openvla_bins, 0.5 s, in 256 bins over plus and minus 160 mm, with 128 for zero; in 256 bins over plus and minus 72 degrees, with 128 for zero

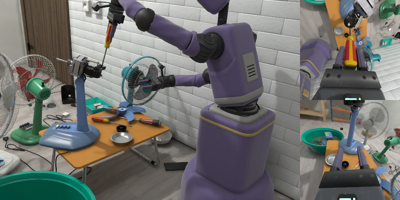R -39 -77 1551, -89 15 -43, -43 -62 65, 36. L -174 -296 1323, -29 87 39, -44 -48 75, 29. Camera 1053, 3 -92 -39

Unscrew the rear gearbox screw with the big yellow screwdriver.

128 128 128 128 128 128 134 128 129 126 147 73 104 1
